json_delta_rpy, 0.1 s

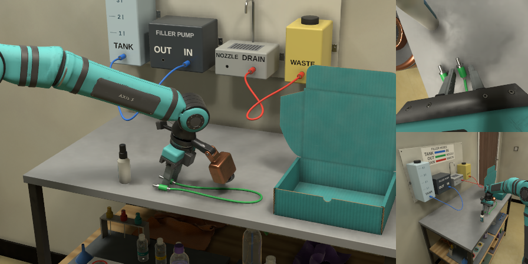R 618 -275 15, -5 33 -94, 99 13 -1, 31. Base. Camera -633 -1334 809, 74 56 -37, 60 -80 -2

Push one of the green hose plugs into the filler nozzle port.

{"arm": {"grip": 0.00}}
